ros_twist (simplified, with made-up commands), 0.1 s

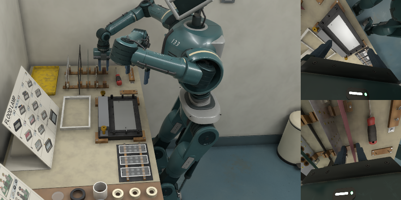R 411 -395 98, 1 0 -100, -100 0 -1, 30. L 261 -56 258, 1 0 -100, -65 76 -1, 110. Base. Camera 428 1299 1124, -14 -79 -59, -99 13 7

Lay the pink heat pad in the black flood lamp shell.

right_twist: {linear: {x: 0.000, y: 0.000, z: 0.000}, angular: {x: 0.00, y: 0.00, z: 0.00}}
right_gripper: {position: 0.000}
left_twist: {linear: {x: 0.000, y: 0.000, z: 0.000}, angular: {x: 0.00, y: 0.00, z: 0.00}}
left_gripper: {position: 0.110}
cmd_vel: {linear: {x: 0.000, y: 0.000}, angular: {z: 0.00}}
